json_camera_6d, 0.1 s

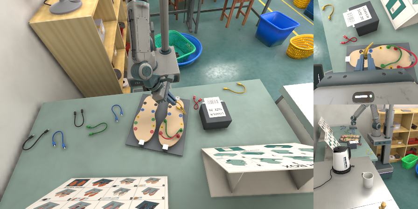R 80 -14 731, 63 53 58, -19 82 -54, 9. Camera 1516, -8 -57 -82
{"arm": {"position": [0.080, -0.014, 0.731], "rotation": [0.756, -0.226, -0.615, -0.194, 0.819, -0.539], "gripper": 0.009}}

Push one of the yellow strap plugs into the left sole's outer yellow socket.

{"arm": {"position": [0.095, 0.027, 0.728], "rotation": [0.630, -0.378, -0.679, -0.107, 0.823, -0.557], "gripper": 0.000}}
